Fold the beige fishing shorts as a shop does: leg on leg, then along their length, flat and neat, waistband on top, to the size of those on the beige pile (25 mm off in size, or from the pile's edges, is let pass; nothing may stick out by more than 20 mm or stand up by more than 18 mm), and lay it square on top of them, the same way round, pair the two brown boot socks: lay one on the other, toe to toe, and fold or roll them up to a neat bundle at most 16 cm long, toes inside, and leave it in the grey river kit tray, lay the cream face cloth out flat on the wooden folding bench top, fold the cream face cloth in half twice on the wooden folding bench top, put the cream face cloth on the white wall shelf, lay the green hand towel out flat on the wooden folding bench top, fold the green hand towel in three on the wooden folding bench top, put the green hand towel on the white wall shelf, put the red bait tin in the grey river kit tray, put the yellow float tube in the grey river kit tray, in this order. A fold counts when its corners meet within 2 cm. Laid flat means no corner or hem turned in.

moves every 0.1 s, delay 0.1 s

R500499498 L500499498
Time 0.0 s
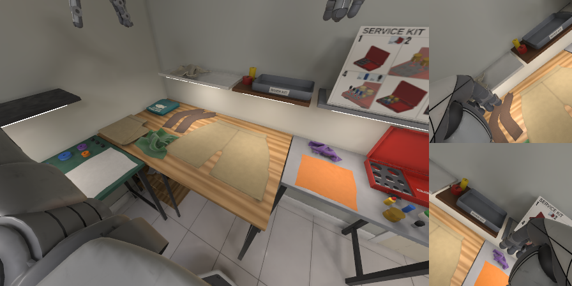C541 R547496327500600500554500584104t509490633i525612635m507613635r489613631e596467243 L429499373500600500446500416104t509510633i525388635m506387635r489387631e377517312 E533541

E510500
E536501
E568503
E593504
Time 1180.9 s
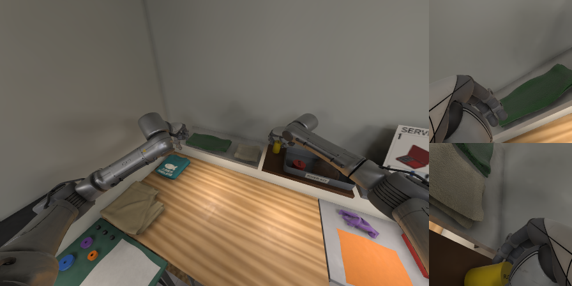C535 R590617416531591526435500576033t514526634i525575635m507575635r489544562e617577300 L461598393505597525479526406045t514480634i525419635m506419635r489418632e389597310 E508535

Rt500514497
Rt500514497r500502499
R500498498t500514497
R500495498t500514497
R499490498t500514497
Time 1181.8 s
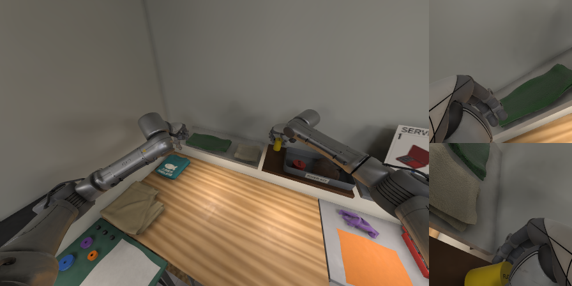C535 R590612415531591526435500576033t514526634i525575636m507575635r489547560e618574300 L461598393505597525479526406045t514480634i525419635m506419635r489418632e389597310 E508535

R503478494t500514497
R506479492t500514497
R508483491t500514497
R511488490t500514497
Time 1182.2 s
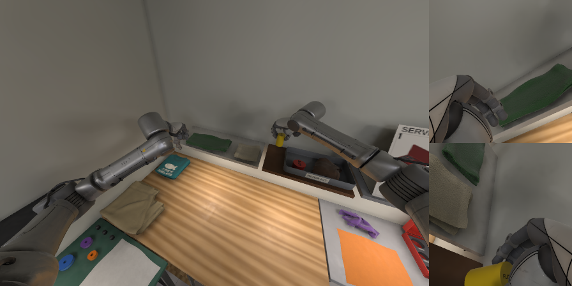C535 R591603413531591526435500576033t514526634i525575636m507575635r489547560e621569300 L461598393505597525479526406045t514480634i525419635m506419635r489418632e389597310 E508535

R513493489t500514497
R515496488t500514497
R517498487t500514497
R518498487t500514497
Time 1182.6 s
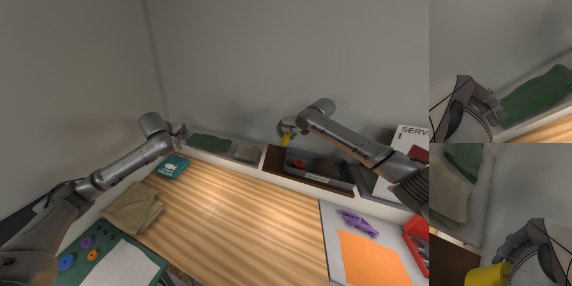C535 R596600410531591526435500576033t514526634i525575636m507575635r489547560e625567296 L461598393505597525479526406045t514480634i525419635m506419635r489418632e389597310 E508535

R518498487t500514497
R518498487t500514497
R517500487t500514497
R515502488t500514497
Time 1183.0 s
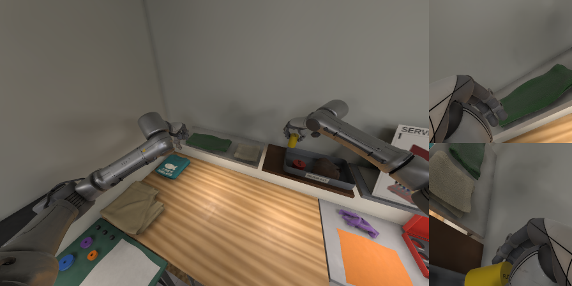C535 R604599405531591526435500576033t514526634i525575636m507575635r489547560e631567290 L461598393505597525479526406045t514480634i525419635m506419635r489418632e389597310 E508535

R513508489t500513497
R512511490t500513497
R510511492t500514497
R507508493t500514497
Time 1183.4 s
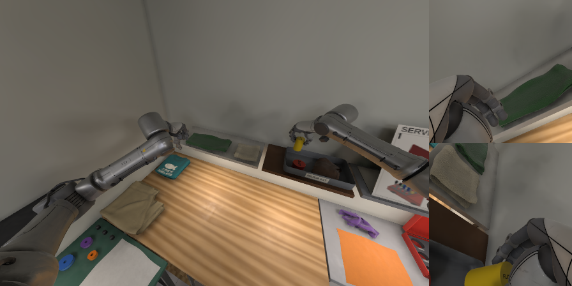C535 R610603400531591526435500576033t514525634i525575636m507575635r489547560e634568285 L461598393505597525479526406045t514480634i525419635m506419635r489418632e389597310 E508535

R503504496t500514497
Rt500513497
Rt500513497
Rt499514497
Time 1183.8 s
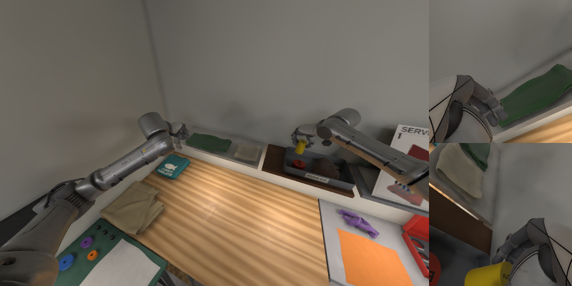C535 R612605399531591526435500576033t514526634i525575636m507575635r489547560e636569283 L461598393505597525479526406045t514480634i525419635m506419635r489418632e389597310 E508535

Rt499514497
Rt499513497
R499501498t499513497
R500507498t499514497
R500511498t499514497
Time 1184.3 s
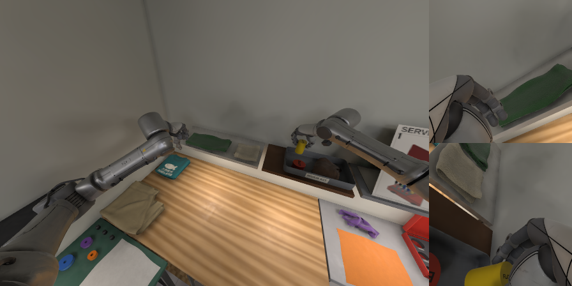C535 R612605399531591526435500576033t514525634i525574636m507575635r489547560e636569283 L461598393505597525479526406045t514480634i525419635m506419635r489418632e389597310 E508535

R500512498t499513497
R500512498t499513497
R500512497t499513497
R500511497t499514497
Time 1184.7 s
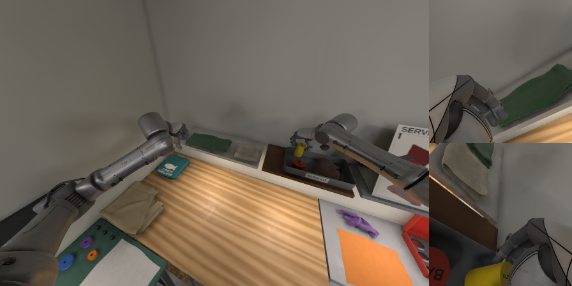C535 R612611399531592526435500576033t514525634i525574636m507575635r489547560e635572283 L461598393505597525479526406045t514480634i525419635m506419635r489418632e389597310 E508535

R499509498t499514497i500492498
R499507499t499513497
R499504499t499513497
Rt499514497
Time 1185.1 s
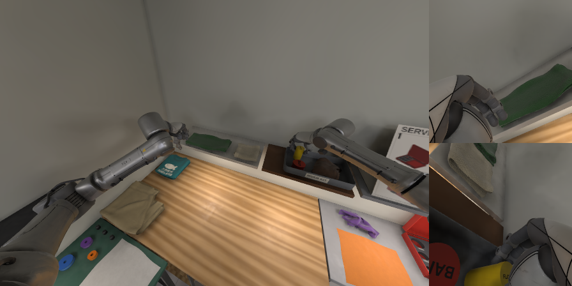C535 R612616399531591526435500576033t514525634i526574635m507574635r489547560e635574282 L461598393505597525479526406045t514480634i525419635m506419635r489418632e389597310 E508535

R499501498t499514497
Rt499514497
Rt499514497
Rt499514497
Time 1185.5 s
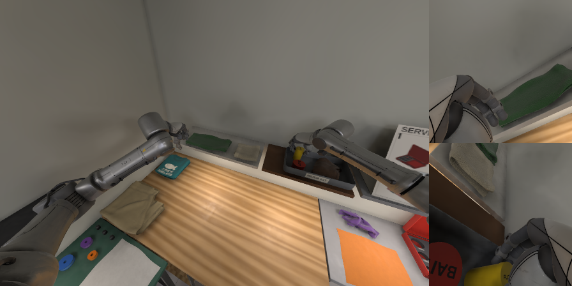C535 R612616399531591526435500576033t514525634i527574635m507574635r489547560e635575282 L461598393505597525479526406045t514480634i525419635m506419635r489418632e389597310 E508535

Rt499514497
Rt499514497
Rt500507498i499497499m500497499
Rt500501500i500500501m500500501
Rt500499500i500501500m500501500
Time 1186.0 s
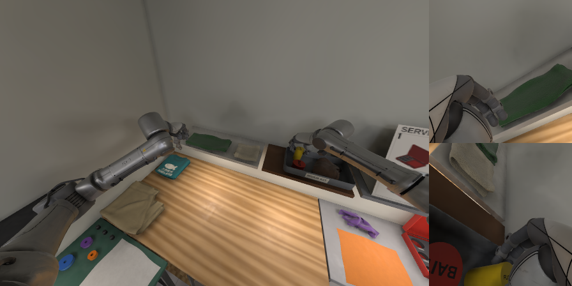C535 R612616399531591526435500576034t514525634i526574635m507574635r489547560e635575282 L461598393505597525479526406045t514480634i525419635m506419635r489418632e389597310 E508535

hold
Ri500501499m500501499
R500499499t500499500i500501500m500502500
Rt499495500i500505500m500505500
Rt499491500i500509500m500509500r500498505
Rt499491500i499511500m500510500r500497507
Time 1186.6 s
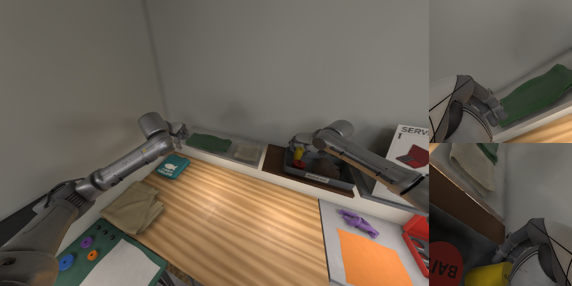C535 R612616399531592526435500576039t514522634i527577635m507578635r489547560e635575282 L461598393505597525479526406045t514480634i525419635m506419635r489418632e389597310 E508535

Rt499495500r500497507
Rr500499506
hold
hold
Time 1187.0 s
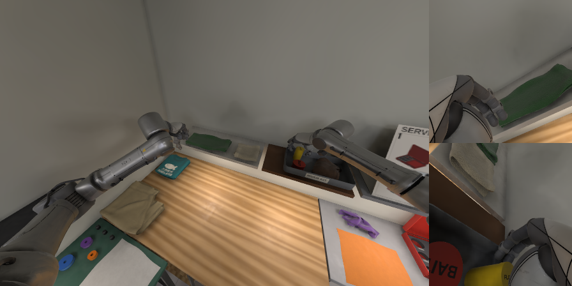C535 R612616399531591526435500576058t513514634i526588635m507587635r489543568e635575282 L461598393505597525479526406045t514480634i525419635m506419635r489418632e389597310 E508535

Rr500500501
Rr500500501
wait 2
R499496499
R499493499
R499489498
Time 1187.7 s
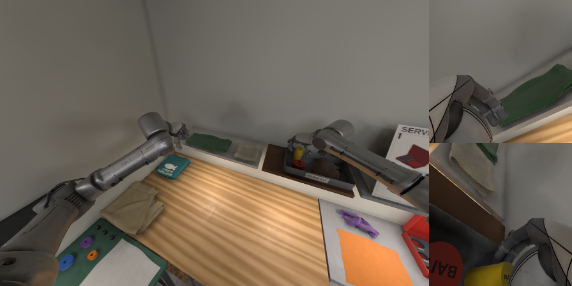C535 R612616399531591526435500576058t513514634i526588635m507588635r489543571e635575282 L461598393505597525479526406045t514480634i525419635m506419635r489418632e389597310 E508535

R499486497
R499484497
R499482498
R500480496501502501500e501490503
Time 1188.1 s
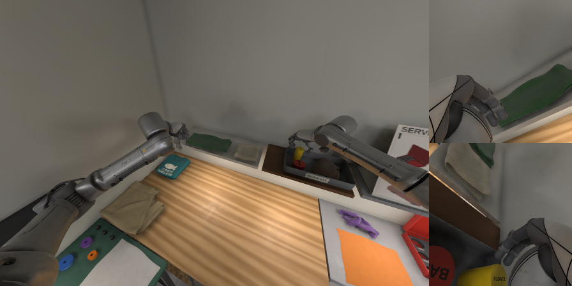C535 R612611398531591526435500576058t513514634i526588635m507588635r489543571e636572282 L461598393505597525479526406045t514480634i525419635m506419635r489418632e389597310 E508535

R500479493501504502500e503489500
R499478488500506503500
R500477484500507503500
R500480480500509504500
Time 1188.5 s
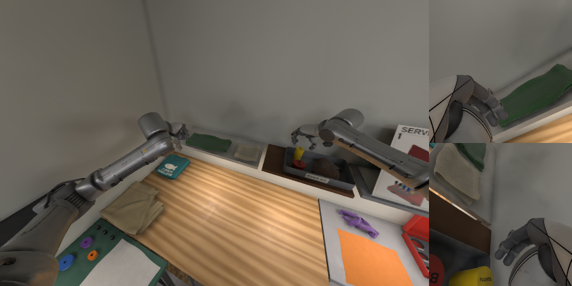C535 R612602395530592525440498580058t513514634i526588635m507588635r489543571e639567279 L461598393505597525479526406045t514480634i525419635m506419635r489418632e389597310 E508535

R501483478500511505500
R502486475500513506500
R503488471500514507500
R505490466500514507500
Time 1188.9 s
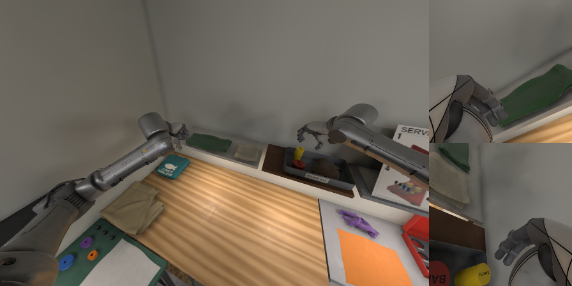C535 R612596387527594521452494588058t513514634i526588635m507588635r489544571e643566274 L461598393505597525479526406045t514480634i525419635m506419635r489418632e389597310 E508535

R505491463500514506500
R505494467500511505500
R503497475500508504500
R501499487499504502500
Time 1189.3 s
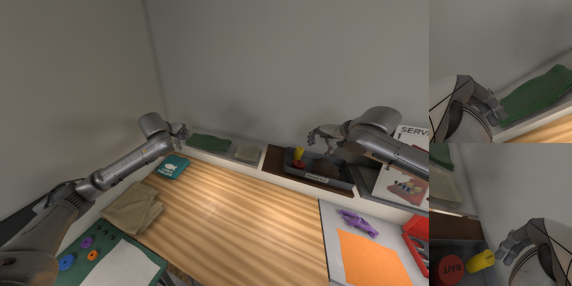C535 R615592372522596517472489595058t513514634i526588635m507588635r489544571e649564260 L461598393505597525479526406045t514480634i525419635m506419635r489418632e389597311 E508535

R500499496
hold
R499499499
hold
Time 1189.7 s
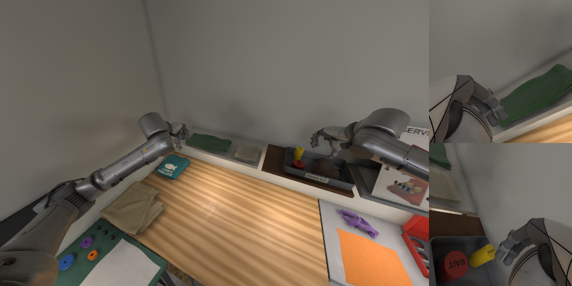C535 R615592370521596516475490596058t513514634i526588635m507588635r489544571e649564259 L461598393505597525479525406045t514480634i525419635m506419635r489418632e389597311 E508535

hold
hold
R499499498
hold
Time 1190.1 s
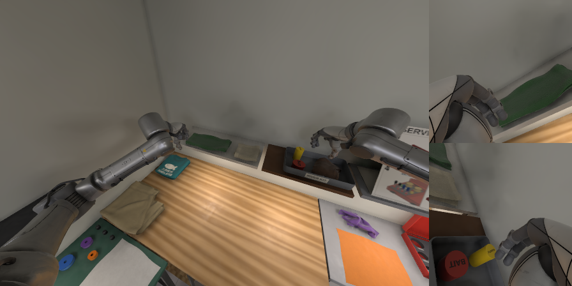C535 R615592370521596516474490596058t513514634i526588635m507588635r489544571e649564259 L461598393505597525479526406045t514480634i525419635m506419635r489418632e389597311 E508535

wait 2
R498500496500501501500t500498500i500502500m500502500 L499499498t500502500i500498500m500498500r500498500
R497500494500502501500t499495500i500505500m500505500 Lt499505500i500495500m500495500r500495500
R496501491500503501500t499492500i500508500m500509500 L500499497t499508500i500492500m500491500r500492500
R495501489501503502500t498490500i500510500m499510500 L500500496t498510500i500490500m500490500r500490500
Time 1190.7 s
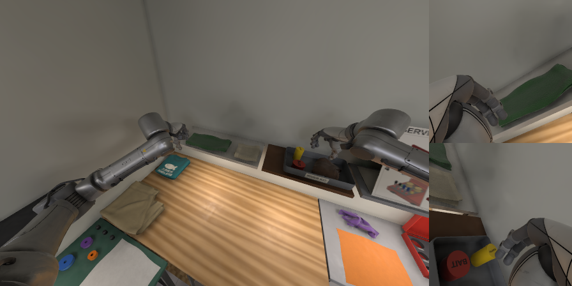C535 R614593369520597515476490596062t512512634i526590635m507590635r489544571e650564258 L461598393505597525479526406049t513482634i525417635m506417635r489416632e389597310 E508535

R494501489501503503500t498489500i500511500m499511500 L500500496t498511500i500489500m500489500r500489500
R494502489500503503500t498489500i500511500m500511500 Lt498511500i500489500m500489500r500489500
R494502488500503502500t498489499i500507500m500511500 L500499497t498511499i500489500m500489500r500489500
R494502489500503502500t499491499i500505500m500509500 L500500497t498511499i500489500m500489500r500489499
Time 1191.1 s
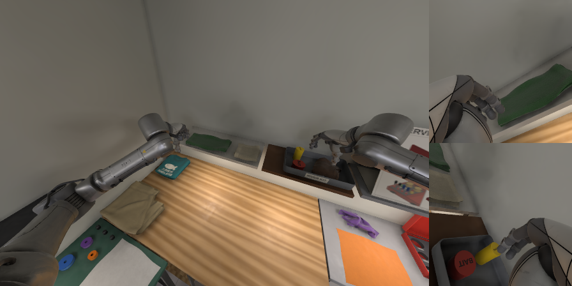C535 R612594364518597515481488597089t510498634i526604635m507603635r489544571e650564255 L461598392505597525479526406075t511495634i525403635m506403636r489403632e389598310 E508535

R494502488500504502500i500504500 L500500496t498511499i500491500m500489499r500489499
R494502488500504502500i500505499 L500500496t499509499i500492499m500491499r500491500
R494501488500503502500 Lm500495500r500495500
R494502489500503503500 L500499497
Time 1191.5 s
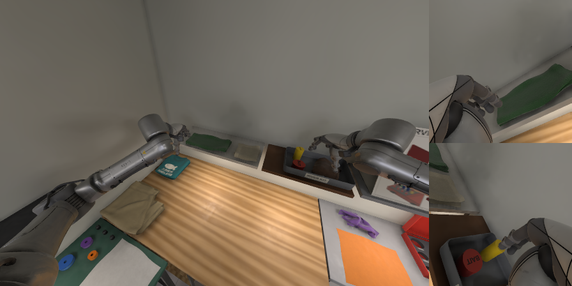C535 R610595360516598515486487598104t509490633i526611635m507612635r489544571e651565252 L462598391505597525479526406102t509508633i525390635m506389635r489388631e389598310 E508535

R494502489500503503500 L500499497i500499500
R495502489500503502500 L500500497
R494501488500503502500 L500500497
R494502488500504502500 L500500496
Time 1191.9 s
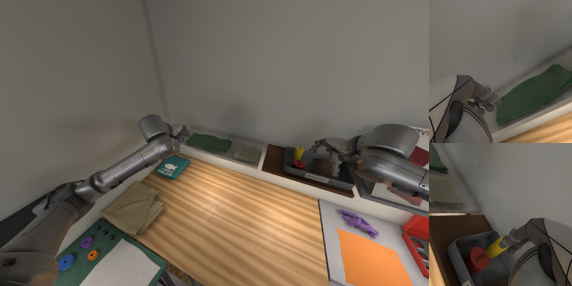C535 R608596356513598515491486599104t509490633i526613634m507612635r489544571e652566250 L462599390505597525479526406104t509510633i525387635m507387635r488387631e389598310 E508535

R494502488500504502500 L500500496
R494502489500503503500 L500499496
R494502489500503503500 L500499497
R495502488500503502500e501499496 L500500497
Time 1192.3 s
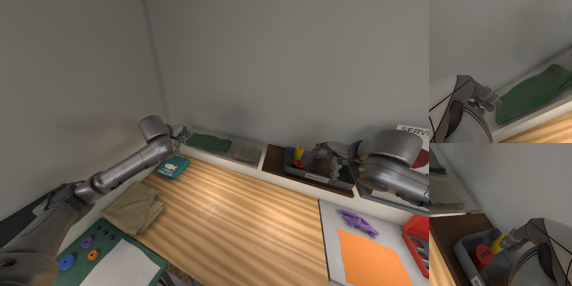C535 R605598351509599514498486599104t509490633i526613634m507612635r489544571e653567246 L463599389505597525479526406104t509510633i525388635m507387635r488387631e389599310 E508535

R495502488500503502500 L500500497
R494502489500503502500 L500500496
R495501491500503502500
R496501493
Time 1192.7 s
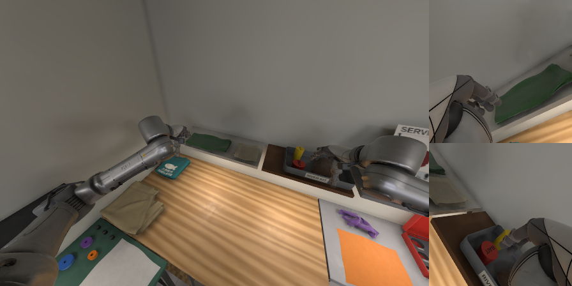C535 R603598346507599514503486599104t509490633i526613634m507612635r489544571e653566244 L463599388505597525479526406104t509510633i525388635m507387635r488387631e389599309 E508535

hold
hold
L499499498
hold
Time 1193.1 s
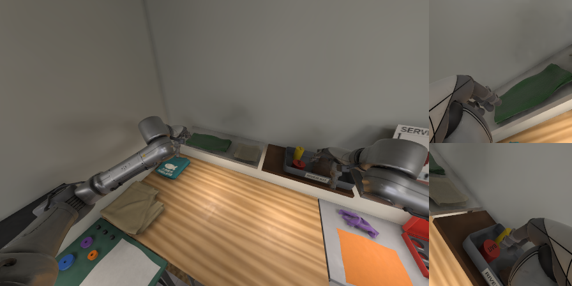C535 R602599345506599514504486599104t509490633i526613634m507612635r489544571e653566243 L463599388505597525479526406104t509510633i525388635m507387635r488387631e389599309 E508535

hold
hold
hold
L498499500
hold
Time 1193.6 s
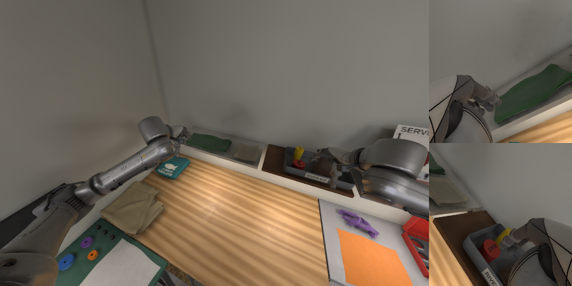C535 R602599345506599514504486599104t509490633i526613634m507612635r489544571e653566243 L463599388505597525479526406104t509510633i525388635m507387635r488387631e389599309 E508535

R499499499
hold
hold
hold
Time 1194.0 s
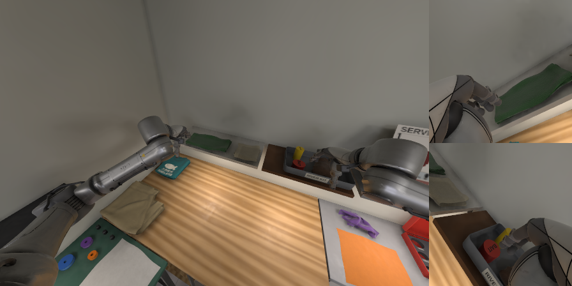C535 R602599345506599514504486599104t509490633i526613634m507612635r489544571e653566244 L463599388505597525479526406104t509510633i525388635m507387635r488387631e389599309 E508535

hold
hold
hold
hold
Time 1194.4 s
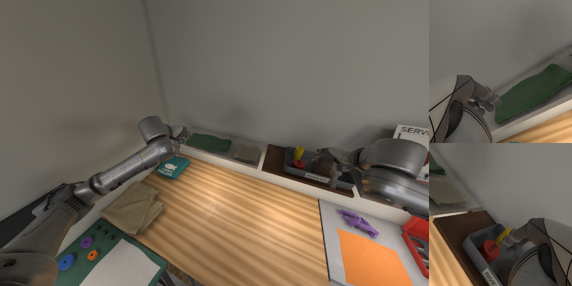C535 R602599345506599514504486599104t509490633i526613634m507612635r489544571e653566244 L463599388505597525479526406104t509510633i525388635m507387635r488387631e389599309 E508535

done
